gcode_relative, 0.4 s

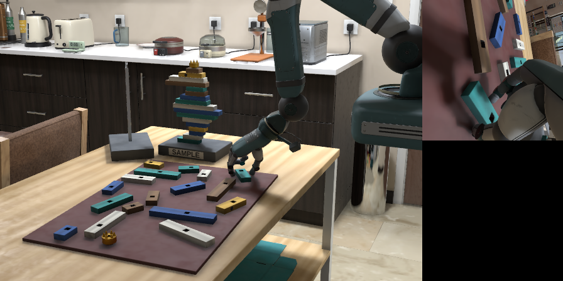R 457 38 23, 26 -35 -90, 80 59 0, 23, tips 15 20 124, 15 74 125, 6 43 74. Base. Camera -113 1376 526, 43 -86 -27, -90 -44 -1

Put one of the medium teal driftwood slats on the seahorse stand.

G91 G1 X0.0 Y0.0 Z0.0 A0.0 B0.0 C0.0 S7.9
M100 (thumb) 1.0 10.0 -2.0
M100 (index) 1.1 -10.8 -1.9
M100 (middle) 0.1 0.0 -1.6
